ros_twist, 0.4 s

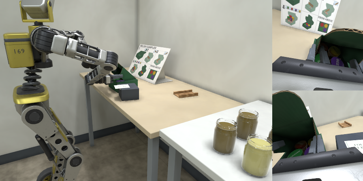R 492 -20 913, 100 -4 -1, -4 -100 -4, 2. L 503 118 926, 94 2 -35, 4 -100 4, 15. Base. Camera -40 -1206 1250, 46 83 -32, 88 -48 0

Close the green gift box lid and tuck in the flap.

right_twist: {linear: {x: 0.000, y: 0.000, z: 0.000}, angular: {x: 0.00, y: 0.00, z: 0.00}}
right_gripper: {position: 0.000}
left_twist: {linear: {x: -0.074, y: 0.003, z: 0.025}, angular: {x: 0.04, y: 0.07, z: -0.07}}
left_gripper: {position: 0.015}
cmd_vel: {linear: {x: 0.000, y: 0.000}, angular: {z: 0.000}}
